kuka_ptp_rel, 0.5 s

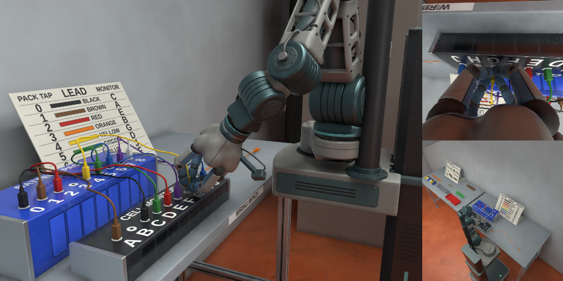R joints -109 32 13 139 43 19 16, 279 360 83, 64 -11 -76, 59 71 39, 5, tips 0 -6 157, 10 0 158, 0 18 155, -16 0 155. Torso joints 594. Base. Camera -119 1043 360, 45 -87 -23, -89 -46 -1

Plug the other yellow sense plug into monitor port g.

PTP_REL {A1 0.59, A2 0.07, A3 0.85, A4 0.21, A5 -1.09, A6 -1.05, A7 0.58}
GRIP(0.0)
SET_ring({ring_x 0.0, ring_y -1.0, ring_z -0.9})
